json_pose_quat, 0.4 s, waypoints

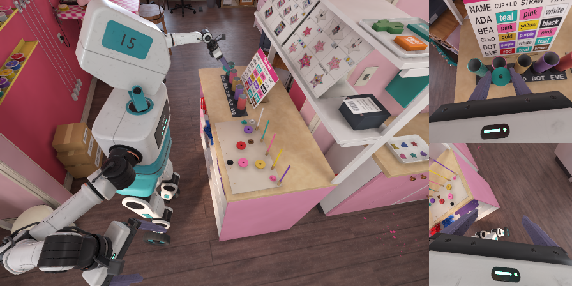R 211 -466 1191, 42 19 -89, -33 -88 -34, 128. L 385 727 1040, 55 17 -82, 31 -95 1, 53. Base. Camera 378 -573 1878, -2 61 -80, 100 9 4
{"right": {"position": [0.211, -0.466, 1.191], "rotation": [0.140, -0.950, 0.202, -0.193], "gripper": 0.128}, "left": {"position": [0.385, 0.727, 1.040], "rotation": [0.042, -0.942, -0.151, -0.297], "gripper": 0.053}, "base": [0.000, 0.000, 0.000]}

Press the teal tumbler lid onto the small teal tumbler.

{"left": {"position": [0.386, 0.764, 1.045], "rotation": [0.058, -0.936, -0.187, -0.293], "gripper": 0.043}}
